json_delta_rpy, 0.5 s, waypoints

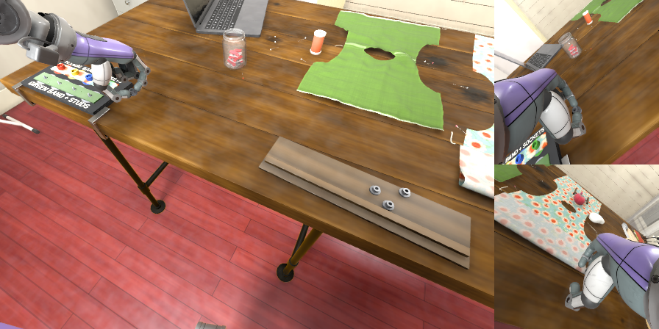R 297 -550 81, 0 -1 -100, 93 -36 0, 19, tips 17 23 106, 17 71 108, 6 43 74, -10 40 66. L 520 326 51, 3 -2 -100, -91 42 -4, 5, tips 18 -33 106, 19 -60 108, 6 -45 66, -10 -41 59. Base. Head 11 55. Camera 182 14 355, 56 11 -82, 20 -98 0

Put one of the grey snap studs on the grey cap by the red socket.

{"right": {"position": {"x": 0.1, "y": -0.1, "z": -0.1}, "thumb": {"thumb_x": -0.1, "thumb_y": 0.1, "thumb_z": 0.8}, "index": {"index_x": -0.6, "index_y": -0.1, "index_z": 0.0}, "middle": {"middle_x": -0.3, "middle_y": 0.1, "middle_z": 0.2}, "ring": {"ring_x": 0.0, "ring_y": 0.0, "ring_z": -0.6}}, "left": {"position": {"x": 35.3, "y": 187.1, "z": 0.0}, "rotation": {"roll": 0.1, "pitch": 0.0, "yaw": 25.8}, "grip": 0.01, "thumb": {"thumb_x": 0.3, "thumb_y": -2.5, "thumb_z": -1.3}, "index": {"index_x": 0.2, "index_y": 2.3, "index_z": -1.5}, "middle": {"middle_x": 0.0, "middle_y": 0.0, "middle_z": -0.1}, "ring": {"ring_x": 0.0, "ring_y": 0.0, "ring_z": -0.1}}, "base": {"forward": 0.1, "left": 0.2, "turn_left": 0.0}}
